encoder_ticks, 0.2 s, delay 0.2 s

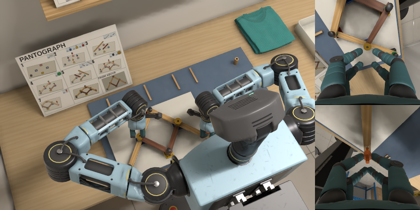R joints 66 31 -94 126 -106 95 -34, 257 -77 930, -17 -13 -98, 64 -77 -1, 13, tips 19 -14 130, 19 14 131, -19 6 130, -19 -5 130. L joints 97 58 -111 128 -96 76 -132, 368 190 979, 0 0 -100, -93 36 0, 20, tips 18 18 131, 19 -18 131, -19 -18 131, -19 18 132. Torso joints 780. Base. Camera -139 309 2242, 41 -16 -90, -39 -92 -1
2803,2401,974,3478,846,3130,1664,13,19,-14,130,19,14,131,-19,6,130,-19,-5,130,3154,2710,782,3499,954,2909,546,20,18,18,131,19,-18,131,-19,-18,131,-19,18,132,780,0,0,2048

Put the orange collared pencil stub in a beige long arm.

2794,2401,962,3468,828,3118,1658,0,19,-7,128,19,1,126,-19,-5,124,-19,4,125,3154,2710,782,3499,954,2909,546,20,18,19,131,19,-18,131,-19,-19,131,-19,18,132,780,0,0,2048
